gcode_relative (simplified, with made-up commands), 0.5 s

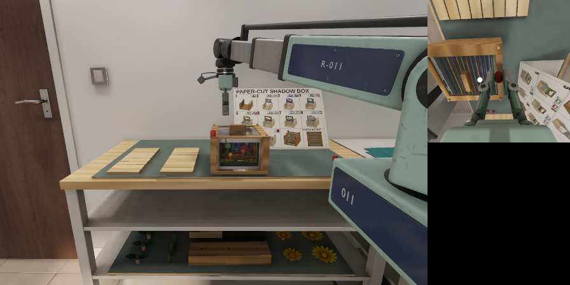R 315 -636 997, -1 0 -100, -3 -100 0, 16. Base. Camera 371 268 1108, -1 -97 -25, -100 1 -1

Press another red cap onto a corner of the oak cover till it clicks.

G91 G1 X26.8 Y-2.1 Z-6.9 A0.0 B0.0 C0.0 S0.1
